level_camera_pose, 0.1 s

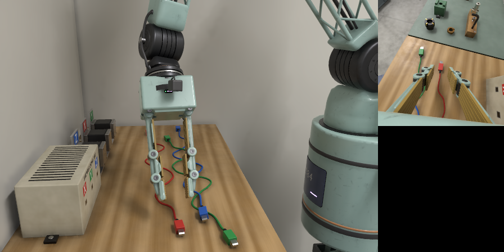R -28 336 639, 11 83 -54, -98 -1 -21, 45. Base. Camera 413, 0 30 95, 100 0 0
R493584410511583446402499479045 B500500500

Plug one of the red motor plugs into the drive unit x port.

R493585409512583446402500479045
